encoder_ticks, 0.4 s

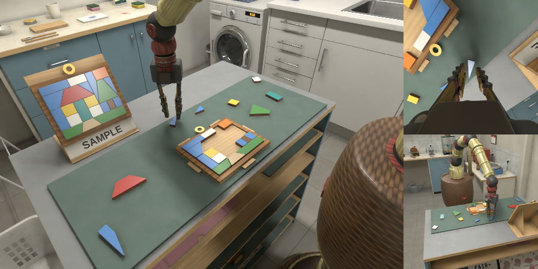R joints -1 37 29 69 0 46 -123, 716 18 59, 0 0 -100, 83 56 0, 28. Torso joints 254. Camera 205 543 545, 46 -62 -63, -82 -57 -4
2033,2467,2374,2829,2052,2567,652,28,254

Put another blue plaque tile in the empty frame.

2032,2473,2375,2827,2051,2562,655,28,254
